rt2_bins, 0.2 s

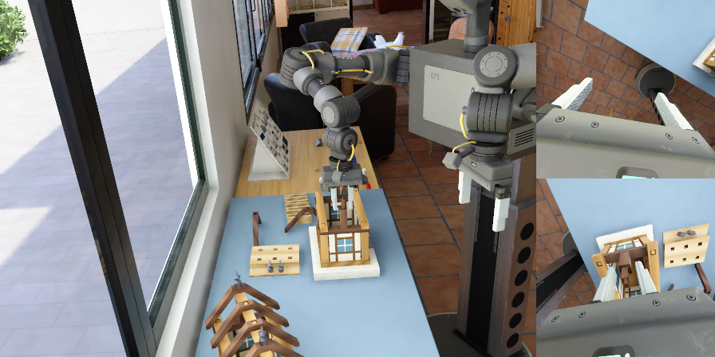R 448 -89 237, 0 0 -100, 88 -47 0, 34. L 442 400 433, 0 0 -100, -26 -97 0, 110. Base. Camera 1201 1052 978, -38 -82 -42, -89 45 -10

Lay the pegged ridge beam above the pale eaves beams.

0 130 125 160 128 128 123 176 128 128 128 128 128 128 0 128 128 128
